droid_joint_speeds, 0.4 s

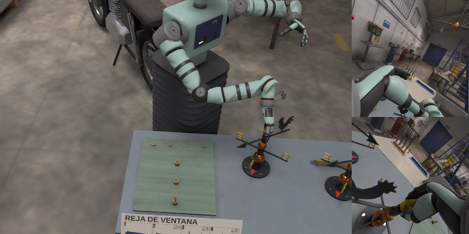R joints 57 16 -38 75 59 -132 131, 577 -113 1002, -1 2 -100, 72 -69 -2, 19, tips 12 23 104, 20 56 105, 6 55 105. L joints 50 72 -21 128 82 -49 119, 452 119 1322, 13 -94 -31, -99 -13 -3, 81, tips 13 10 103, 18 -89 104, 3 -89 105. Torso joints 345. Base. Camera 1112 -1195 2124, -52 51 -68, 67 74 4

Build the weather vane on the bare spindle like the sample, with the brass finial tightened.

[0.35, -0.65, 0.74, -1.16, -0.16, -0.80, 1.50, 0.94, -0.005, -0.023, 0.006, 0.004, 0.009, 0.002, 0.000, 0.009, 0.004, 0.01, -0.01, -0.01, 0.00, -0.01, -0.01, 0.01, 0.00, 0.000, 0.000, 0.000, 0.000, 0.000, 0.000, 0.000, 0.000, 0.000, 0.000, 0.000, 0.000, 0.000]
